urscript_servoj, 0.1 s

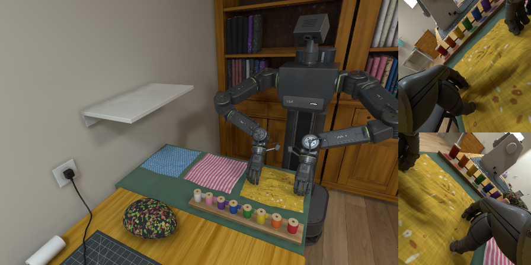R joints 72 36 -100 104 29 -62 81, 535 -86 13, 5 0 -100, 99 11 5, 53, tips 12 2 104, 18 67 105, 3 70 105, -10 68 102, -23 69 92. L joints 77 33 -106 106 32 -68 94, 518 84 12, 2 -1 -100, -100 -2 -2, 37, tips 12 -15 104, 18 -62 105, 3 -68 105, -10 -67 102, -23 -69 92. Torso joints 640. Base. Camera 1309 166 673, -73 -52 -45, -54 83 -9
servoj([1.2604, 0.6232, -1.7469, 1.8119, 0.5145, -1.0894, 1.4210]) # right
rq_move(86) # right
set_thumb([0.012, 0.002, 0.104]) # right
set_index([0.018, 0.067, 0.105]) # right
set_middle([0.003, 0.070, 0.105]) # right
set_ring([-0.010, 0.068, 0.102]) # right
set_little([-0.023, 0.069, 0.092]) # right
servoj([1.3424, 0.5809, -1.8578, 1.8534, 0.5511, -1.1871, 1.6354]) # left
rq_move(138) # left
set_thumb([0.012, -0.015, 0.104]) # left
set_index([0.018, -0.062, 0.105]) # left
set_middle([0.003, -0.068, 0.105]) # left
set_ring([-0.010, -0.067, 0.102]) # left
set_little([-0.023, -0.069, 0.092]) # left
set_torso([0.640])
set_base([0.000, 0.000, 0.0000])

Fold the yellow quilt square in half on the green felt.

servoj([1.2610, 0.6234, -1.7464, 1.8118, 0.5156, -1.0894, 1.4202]) # right
rq_move(128) # right
set_thumb([0.013, 0.010, 0.104]) # right
set_index([0.018, 0.071, 0.105]) # right
set_middle([0.003, 0.072, 0.105]) # right
set_ring([-0.010, 0.071, 0.102]) # right
set_little([-0.023, 0.073, 0.092]) # right
servoj([1.3429, 0.5808, -1.8572, 1.8533, 0.5521, -1.1874, 1.6346]) # left
rq_move(92) # left
set_thumb([0.013, -0.005, 0.105]) # left
set_index([0.018, -0.070, 0.105]) # left
set_middle([0.003, -0.071, 0.105]) # left
set_ring([-0.010, -0.071, 0.102]) # left
set_little([-0.023, -0.073, 0.092]) # left
set_base([0.000, 0.000, 0.0002])
